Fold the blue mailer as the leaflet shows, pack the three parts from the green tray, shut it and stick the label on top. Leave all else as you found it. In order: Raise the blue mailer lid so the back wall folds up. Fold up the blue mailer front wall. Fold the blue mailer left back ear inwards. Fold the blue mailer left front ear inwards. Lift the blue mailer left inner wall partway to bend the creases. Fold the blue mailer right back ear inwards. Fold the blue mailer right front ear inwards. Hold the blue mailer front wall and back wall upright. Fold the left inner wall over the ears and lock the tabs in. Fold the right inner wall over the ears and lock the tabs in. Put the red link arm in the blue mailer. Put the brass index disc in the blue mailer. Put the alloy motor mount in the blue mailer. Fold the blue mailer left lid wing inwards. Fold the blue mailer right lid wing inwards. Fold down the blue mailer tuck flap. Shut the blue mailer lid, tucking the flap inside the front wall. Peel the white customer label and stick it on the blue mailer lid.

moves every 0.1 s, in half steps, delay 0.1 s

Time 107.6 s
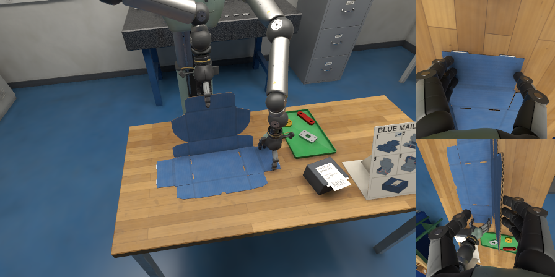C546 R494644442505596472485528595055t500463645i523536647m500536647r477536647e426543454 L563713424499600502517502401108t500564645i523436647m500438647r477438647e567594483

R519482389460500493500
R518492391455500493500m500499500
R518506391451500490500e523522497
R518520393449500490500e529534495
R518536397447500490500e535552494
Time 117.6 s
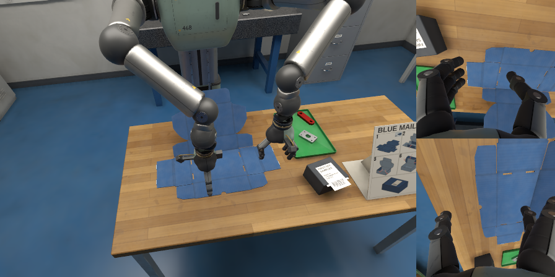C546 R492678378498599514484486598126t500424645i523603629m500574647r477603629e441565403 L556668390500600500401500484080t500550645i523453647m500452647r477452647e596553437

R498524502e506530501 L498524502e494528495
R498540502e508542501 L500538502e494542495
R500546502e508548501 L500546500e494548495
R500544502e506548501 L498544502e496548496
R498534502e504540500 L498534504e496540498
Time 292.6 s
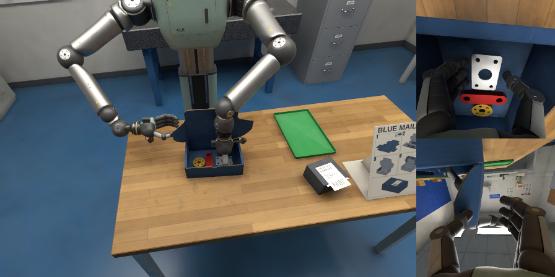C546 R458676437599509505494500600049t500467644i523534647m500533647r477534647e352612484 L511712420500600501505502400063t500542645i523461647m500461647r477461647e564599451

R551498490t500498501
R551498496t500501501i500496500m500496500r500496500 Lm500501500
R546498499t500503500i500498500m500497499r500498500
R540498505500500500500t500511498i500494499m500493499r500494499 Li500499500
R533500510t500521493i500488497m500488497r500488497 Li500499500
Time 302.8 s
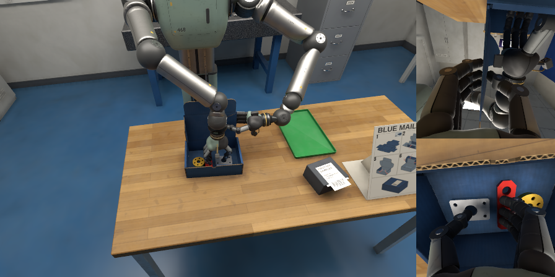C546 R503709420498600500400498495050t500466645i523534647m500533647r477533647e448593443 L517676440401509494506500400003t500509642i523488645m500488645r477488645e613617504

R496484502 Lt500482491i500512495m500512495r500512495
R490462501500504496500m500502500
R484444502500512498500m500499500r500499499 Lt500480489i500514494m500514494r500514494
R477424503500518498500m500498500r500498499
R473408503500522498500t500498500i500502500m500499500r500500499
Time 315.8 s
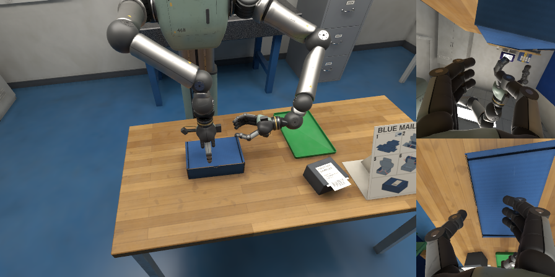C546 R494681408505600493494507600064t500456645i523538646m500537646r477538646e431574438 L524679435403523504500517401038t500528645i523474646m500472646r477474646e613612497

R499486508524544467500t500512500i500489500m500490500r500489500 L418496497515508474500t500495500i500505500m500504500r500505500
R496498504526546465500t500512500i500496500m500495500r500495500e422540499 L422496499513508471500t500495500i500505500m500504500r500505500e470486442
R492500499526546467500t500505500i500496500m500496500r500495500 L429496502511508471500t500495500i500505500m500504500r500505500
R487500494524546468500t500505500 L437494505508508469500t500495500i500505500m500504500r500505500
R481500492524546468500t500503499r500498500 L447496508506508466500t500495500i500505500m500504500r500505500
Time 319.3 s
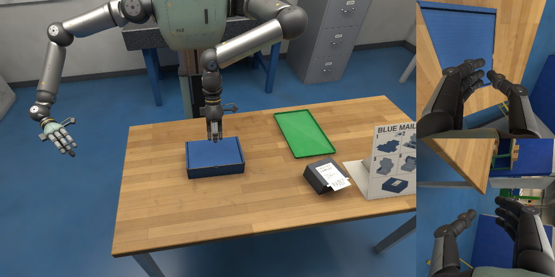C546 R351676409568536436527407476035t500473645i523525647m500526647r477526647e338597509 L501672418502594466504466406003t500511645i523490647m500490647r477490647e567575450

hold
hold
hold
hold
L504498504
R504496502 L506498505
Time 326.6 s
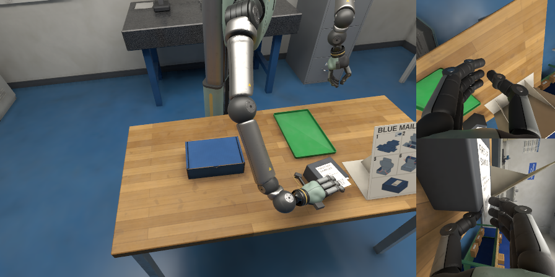C546 R613698370592521533519402507010t500484645i523513647m500512647r477514647e525630410 L661672509532594487586465463003t500511645i523490647m500490647r477490647e659575582

Rt500505500i500494500m500494500r500495500
Rt500505500i500494500r500495500
Rt500505500i500499499m500499499r500495500
Rt500501500i500498499m500497499r500499500
R500498504t500504498i500496498m500495498r500499499
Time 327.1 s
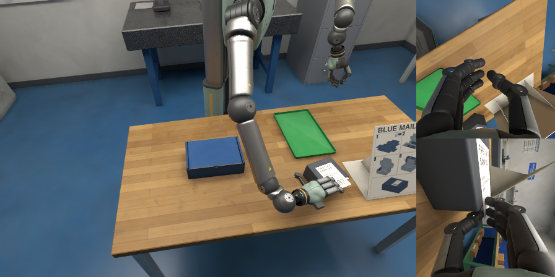C546 R613698370592521533519402507000t500490645i523508648m500507648r477507647e525630410 L661672509532594487586465463003t500511645i523490647m500490647r477490647e659575582

Rt500506496i500493497m500492497r500498498
Rt500509495i500493497r500497498
Rm500492497
hold
R500494496t500507497r500499500
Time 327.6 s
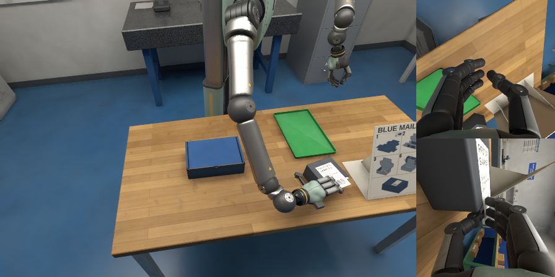C546 R613698370592521533519402507000t500492644i523507647m500507647r477504645e525630410 L661672509532594487586465463003t500511645i523490647m500490647r477490647e659575582

R503490490i500493498m500492497
R504486484
R506482479
R507478477i500496499m500492497
R508474481t500507497i500499499m500491496
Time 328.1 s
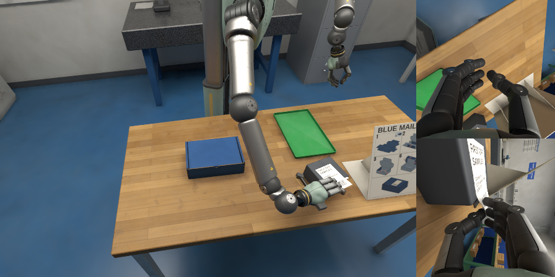C546 R614696367592521533519402507000t500493644i523503646m500506647r477503645e527629410 L661672509532594487586465463003t500511645i523490647m500490647r477490647e659575582

R506466481r500499500e519492496
R506462483
R505454489
R503444492
R498430496
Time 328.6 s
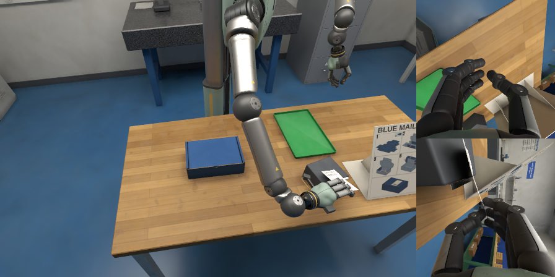C546 R617687362592521533519402507000t500493644i523504646m500506648r477503645e528625407 L661672509532594487586465463003t500511645i523490647m500490647r477490647e659575582

R498424500
R498438504
R498458504
R500480504i500499500m500490495
R500492504
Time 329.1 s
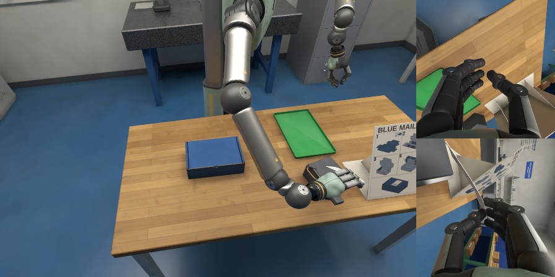C546 R616671361592521533520402507000t500493644i523504646m500506648r477502645e518611401 L661672509532594487586465463003t500511645i523490647m500490647r477490647e659575582

hold
hold
hold
B499499495
B496498487
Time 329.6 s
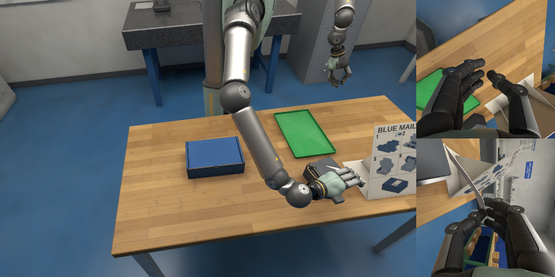C546 R617671361592521533520402507000t500493644i523504646m500506647r477502645e518610401 L661672509532594487586465463003t500511645i523490647m500490647r477490647e659575582

L498498502 B493496477
B491494468
B489492459
B486491452
B484490444
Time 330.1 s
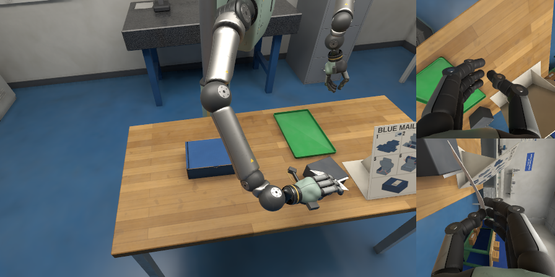C546 R598671354594521525520402506000t500493644i523504646m500506647r477502645e499610403 L654673498531594484583465456003t500511645i523490647m500490647r477490647e658575568

R500496504 B482490436
B481489432
B479488427
Rt500506498i500499500m500489495 B478487424
B477487421
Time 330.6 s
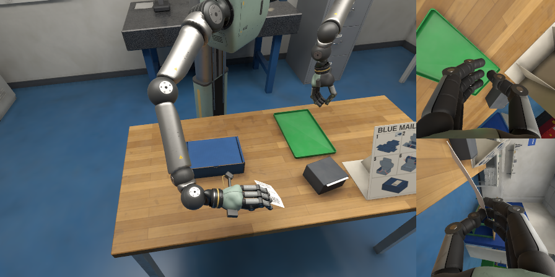C546 R534671343598521500521402500000t500493644i523504646m500506647r477502645e454610414 L625673467525594477569466436003t500511645i523490647m500490647r477490647e649575537

B477487420
B477487420
B478487422
B479487424
B479488426
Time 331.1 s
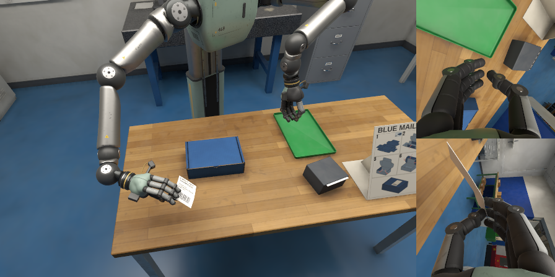C546 R459671352593521471520402494000t500493644i523504646m500506647r477502645e405610444 L584672443517594470546465418003t500511645i523490647m500490647r477490647e627575502

B481489432
B482490437
B484490444
B486491451
B488493458
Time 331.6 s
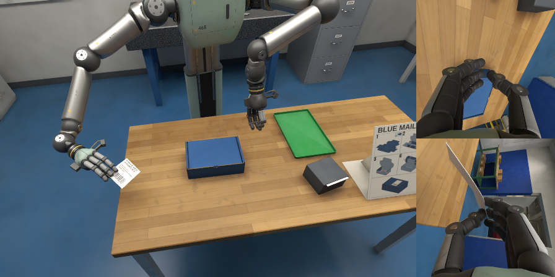C546 R405671374584521450518402489000t500493644i523504646m500506647r477502645e372610478 L548672433510594467526465410003t500511645i523490647m500490647r477490647e602575479

B491495467
B494496477
B496497485
hold
hold
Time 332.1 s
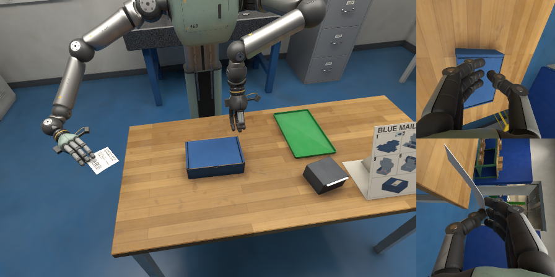C546 R377671392576521439516402487000t500493644i523504646m500506647r477502645e360610497 L527672431505594466514465407003t500511645i523490647m500490647r477490647e588575471

hold
Rm500488495
hold
hold
hold
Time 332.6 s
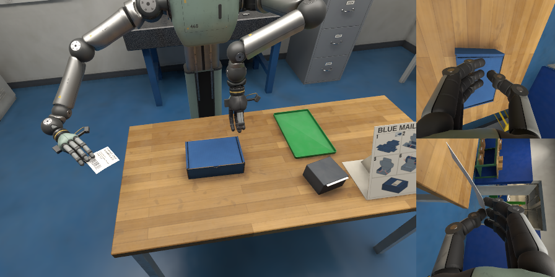C546 R377671392576521439516402487000t500493644i523504646m500506647r477502645e360610497 L527673431505594466514465407003t500511645i523490647m500490647r477490647e588575471

hold
R506496501
R527496491500500496500
R550496482503500494500
R580498471505502493500
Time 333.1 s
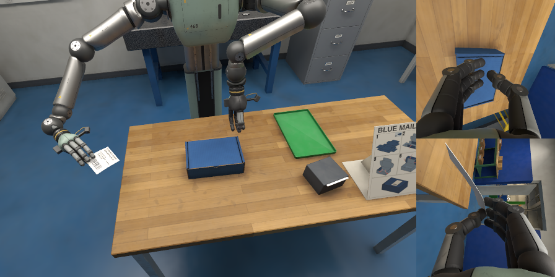C546 R379671391576520439515402487000t500493644i523504646m500506648r477502645e361611496 L526672431505594466514465407003t500511645i523490647m500490647r477490647e588575471

R601498465507502491500
R614498469509498491500
R614496475509496493500
R617494479509496495500
R618496485508494497500
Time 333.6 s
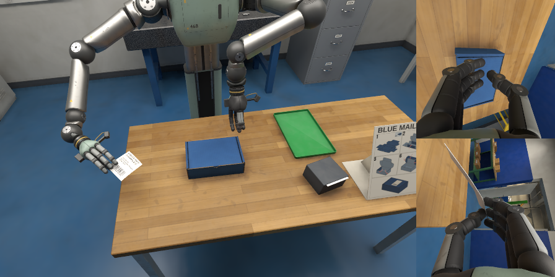C546 R406671382578518441507402480000t500493644i523504646m500506648r477502645e363611491 L527673431505594466514465407003t500511645i523490647m500490647r477490647e588575471

R623496494508492499500
R623496500508490501500e522498464
R624496506508488503500
R623496512507488505500
R620498522507486509500
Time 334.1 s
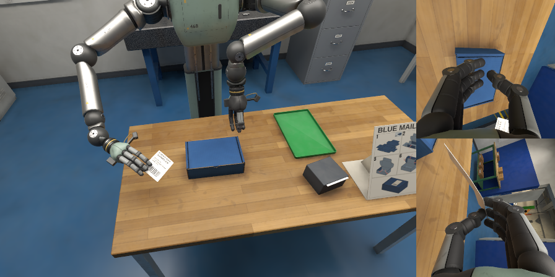C546 R439671380583522449509404473000t500493644i523504646m500506648r477502645e368611483 L526672431505594466514465407003t500511645i523490647m500490647r477490647e588575471

R620496528505484509500
R617494533503482510500
R614496541501480512500e533496461
R609496547498478514500t500505498i500500501m500488494e533492459
R603496550498478514500e532494463
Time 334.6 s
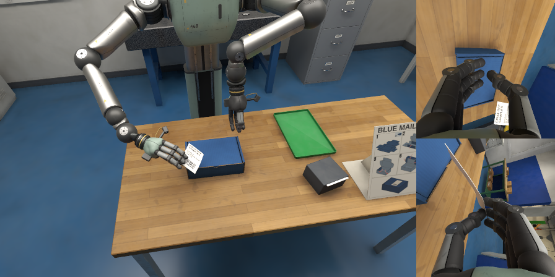C546 R472671387588531463521406472000t500493644i523504646m500506648r477502645e375611474 L526672431505594466514465407003t500511645i523490647m500490647r477490647e588575471

R598496558496478516500e534494464
R591494563494476517500i500495497
R583490566492476517500
R577486565490476517500
R560484557490478515500i500499499
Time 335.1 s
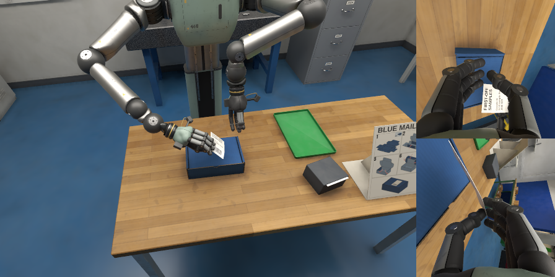C546 R498670403588543481540410483000t500493644i523503646m500506647r477502645e383608466 L526672431505594466514465407003t500511645i523490647m500490647r477490647e588575470

R541488543492484513500
R519494524495492507500
R505496509
hold
hold
